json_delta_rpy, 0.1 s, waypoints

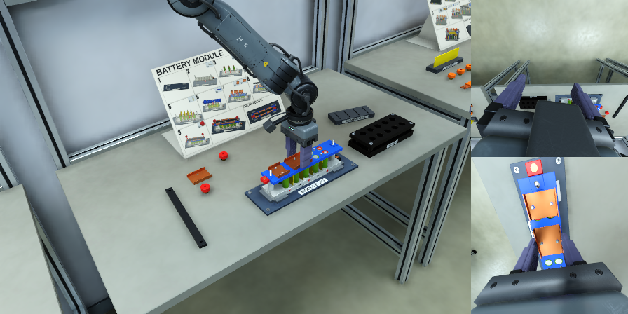R 25 -329 91, 0 -1 -100, -97 -22 1, 46. L 318 -39 328, 0 0 -100, 0 -100 0, 94. Base. Camera 794 -750 747, -77 24 -59, 35 93 -8

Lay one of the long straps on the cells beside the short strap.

{"right": {"position": {"x": 0.1, "y": 0.0, "z": -0.2}, "grip": 0.64}, "left": {"position": {"x": 0.0, "y": 0.0, "z": 0.1}}, "base": {"forward": 0.1, "left": -0.4, "turn_left": 0.0}}
